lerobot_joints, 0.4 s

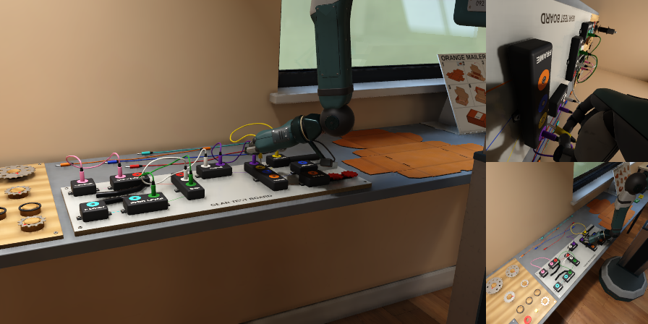R joints 56 90 98 -75 -70, 337 -459 72, -10 -86 -50, 99 -13 3, 0, tips 18 36 106, 19 54 108, 6 45 63. Torso joints 897. Base. Camera 931 570 426, -45 -84 -31, -88 47 2
{"j1.pos": 56.1, "j2.pos": 90.0, "j3.pos": 97.6, "j4.pos": -75.0, "j5.pos": -69.7, "grip.pos": 0, "thumb_x.pos": 17.6, "thumb_y.pos": 35.8, "thumb_z.pos": 106.3, "index_x.pos": 18.8, "index_y.pos": 53.9, "index_z.pos": 108.2, "middle_x.pos": 6.5, "middle_y.pos": 44.8, "middle_z.pos": 62.8, "t1.pos": 897.0, "forward.pos": 0.0, "left.pos": 0.0, "turn_left.pos": 0.0}

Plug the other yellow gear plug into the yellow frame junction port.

{"j1.pos": 55.9, "j2.pos": 91.3, "j3.pos": 96.2, "j4.pos": -75.0, "j5.pos": -69.8, "grip.pos": 0, "thumb_x.pos": 18.6, "thumb_y.pos": 42.1, "thumb_z.pos": 103.3, "index_x.pos": 20.0, "index_y.pos": 47.7, "index_z.pos": 104.3, "middle_x.pos": 6.5, "middle_y.pos": 44.8, "middle_z.pos": 63.0, "t1.pos": 897.1, "forward.pos": 0.0, "left.pos": 0.0, "turn_left.pos": 0.0}
